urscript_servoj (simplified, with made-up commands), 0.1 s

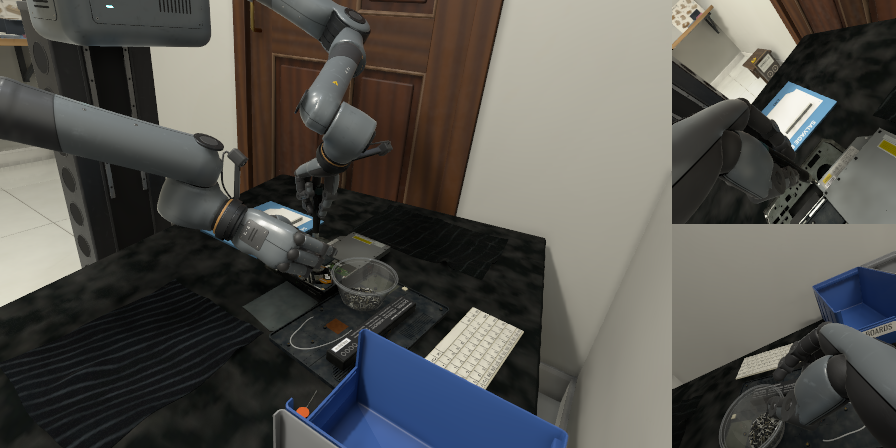R joints 37 47 -74 100 152 33 -17, 546 -8 635, 30 81 -50, 94 -34 1, 9, tips 17 29 123, 25 64 125, 6 44 75, -13 40 67. L joints 52 41 -77 94 90 -99 -133, 414 153 613, -2 2 -100, 96 -30 -2, 8, tips 17 -34 123, 25 -58 124, 6 -59 124, -14 -43 56. Torso joints 526. Base. Camera 883 -468 960, -50 74 -44, 81 59 7
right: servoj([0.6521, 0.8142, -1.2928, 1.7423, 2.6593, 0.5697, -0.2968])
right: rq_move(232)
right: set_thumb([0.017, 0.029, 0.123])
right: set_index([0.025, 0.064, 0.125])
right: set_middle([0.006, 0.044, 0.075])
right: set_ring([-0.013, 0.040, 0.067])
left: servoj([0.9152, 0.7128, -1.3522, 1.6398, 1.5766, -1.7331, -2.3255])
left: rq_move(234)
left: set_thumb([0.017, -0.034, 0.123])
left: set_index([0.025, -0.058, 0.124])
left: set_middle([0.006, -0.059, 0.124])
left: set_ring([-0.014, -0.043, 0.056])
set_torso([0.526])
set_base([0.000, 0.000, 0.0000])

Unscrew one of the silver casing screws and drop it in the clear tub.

right: rq_move(233)
right: set_middle([0.006, 0.043, 0.075])
right: set_ring([-0.013, 0.041, 0.067])
left: servoj([0.9143, 0.7082, -1.3534, 1.6321, 1.5746, -1.7318, -2.3293])
left: rq_move(255)
left: set_thumb([0.021, -0.070, 0.106])
left: set_index([0.023, -0.035, 0.113])
left: set_middle([0.006, -0.040, 0.113])
left: set_ring([-0.013, -0.042, 0.057])
set_base([0.000, 0.000, -0.0002])
